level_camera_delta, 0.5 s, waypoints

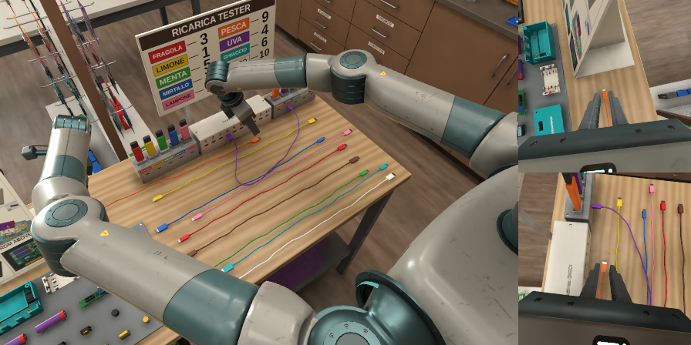R -10 808 786, 33 92 20, 51 0 -86, 23. L -504 810 489, -33 92 -20, -51 0 86, 21. Base. Camera 876, 1 80 60, 100 -1 0

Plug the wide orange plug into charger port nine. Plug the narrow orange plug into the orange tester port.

R499554501500500500500 L500553499500499501500 B500500500
